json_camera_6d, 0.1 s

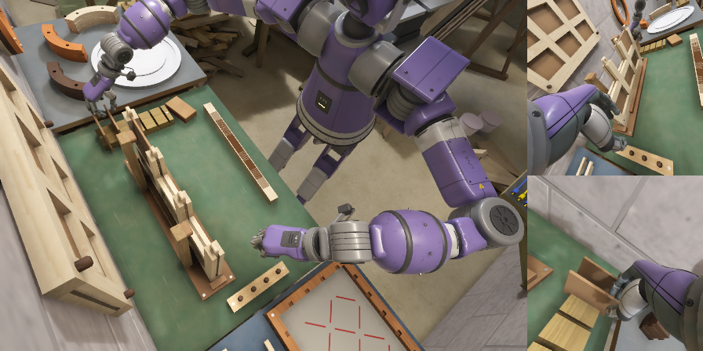R -529 -221 1000, -11 47 87, -81 46 -35, 19, tips 15 30 125, 23 64 126, 6 64 125, -10 40 66. L 26 171 695, -15 49 86, 96 29 1, 44, tips 15 -17 124, 24 -76 125, 7 -76 125, -10 -40 66. Base. Camera 927, 15 -50 -85
{"right": {"position": [-0.529, -0.221, 1.000], "rotation": [0.572, 0.749, -0.335, -0.814, 0.464, -0.351], "gripper": 0.019, "thumb": [0.015, 0.030, 0.125], "index": [0.023, 0.064, 0.126], "middle": [0.006, 0.064, 0.125], "ring": [-0.010, 0.040, 0.066]}, "left": {"position": [0.026, 0.171, 0.695], "rotation": [0.248, -0.820, 0.516, 0.956, 0.292, 0.005], "gripper": 0.044, "thumb": [0.015, -0.017, 0.124], "index": [0.024, -0.076, 0.125], "middle": [0.007, -0.076, 0.125], "ring": [-0.010, -0.040, 0.066]}, "base": [0.000, 0.000, 0.000]}

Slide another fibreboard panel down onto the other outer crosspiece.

{"right": {"position": [-0.529, -0.222, 1.000], "rotation": [0.571, 0.750, -0.334, -0.814, 0.464, -0.350], "gripper": 0.007, "thumb": [0.015, 0.036, 0.125], "index": [0.023, 0.058, 0.126], "middle": [0.006, 0.058, 0.125], "ring": [-0.010, 0.040, 0.065]}, "left": {"position": [0.026, 0.171, 0.695], "rotation": [0.248, -0.820, 0.515, 0.956, 0.292, 0.005], "gripper": 0.044, "thumb": [0.015, -0.017, 0.124], "index": [0.024, -0.076, 0.125], "middle": [0.006, -0.076, 0.125], "ring": [-0.010, -0.040, 0.066]}, "base": [0.000, 0.000, 0.000]}
